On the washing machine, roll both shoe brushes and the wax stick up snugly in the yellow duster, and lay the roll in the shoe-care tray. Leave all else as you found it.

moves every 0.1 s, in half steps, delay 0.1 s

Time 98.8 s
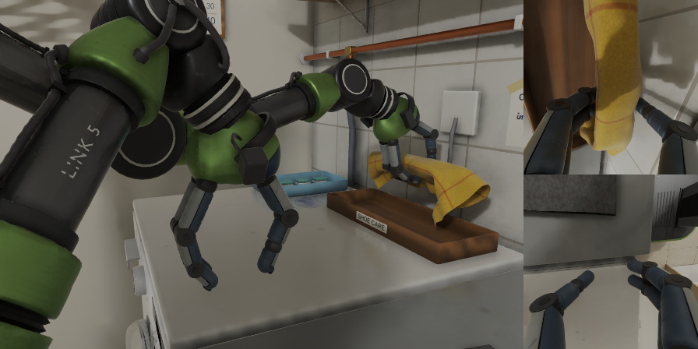C512 R492546341499600500406499465045t500468646i512531647m488531647e450544272 L572542431547587517580450532036t500538645i512485647m488484646e459516370

hold
hold
hold
L494514495501500498500
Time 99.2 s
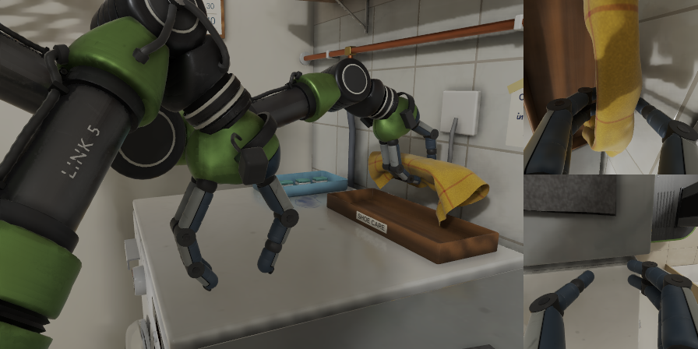C512 R492546341499600500406499465045t500468646i512531647m488531647e450544272 L572542431547587517580450532036t500538645i512485647m488484646e459516370

L490532493502500496500
L486548493
L484552492502500496500
L482548491502500501500
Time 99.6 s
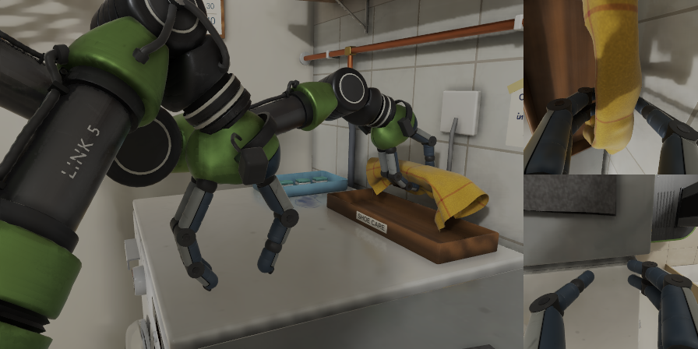C512 R492546341499600500406499465045t500468646i512531647m488531647e450544272 L571547431548586518580449532036t500538645i512485647m488484647e457520369

L483542489499500506500
L482530491497500512500
L483520489495500515500
L482512491494500517500
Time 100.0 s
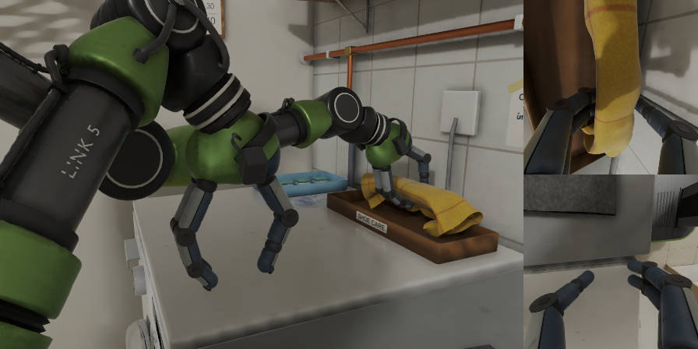C512 R492546341499600500406499465045t500468646i512531647m488531647e450544272 L568555429545588517582452532036t500538645i512485647m488484646e456521368

L484508492494500517500
L484508492494500517500
L486508493494500517500
L487506491495500515500
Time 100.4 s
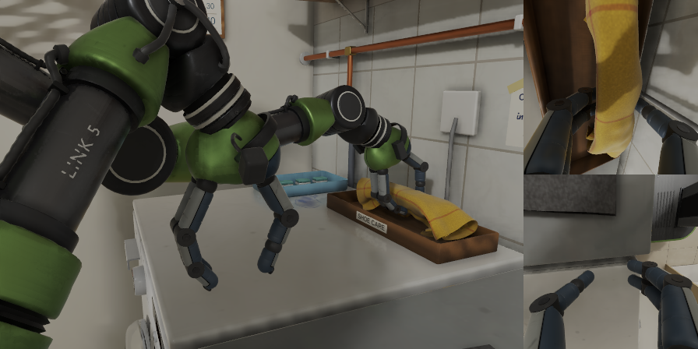C512 R492546341499600500406499465045t500468646i512531647m488531647e450544272 L566557428537592514586461534036t500538645i512485647m488484647e457519369

L488506492495500515500
L488506492496500513500
L489504495496500513500
L491504496496500513500
